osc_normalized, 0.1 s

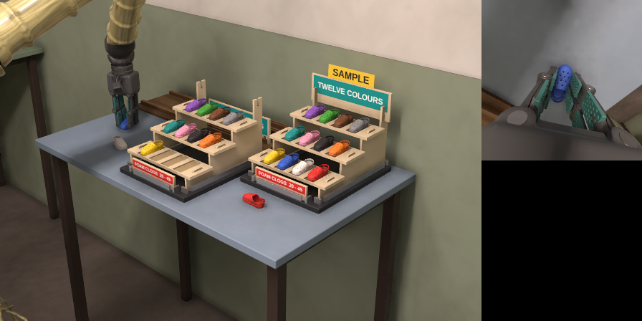R 694 80 24, 0 -1 -100, -47 88 -1, 26. Base. Camera -283 -1617 793, 58 69 -43, 76 -65 -2

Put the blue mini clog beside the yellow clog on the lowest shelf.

[-0.006, -0.018, 0.050, 0.000, 0.000, 0.000, 0.59, 0.000, 0.000, 0.000]
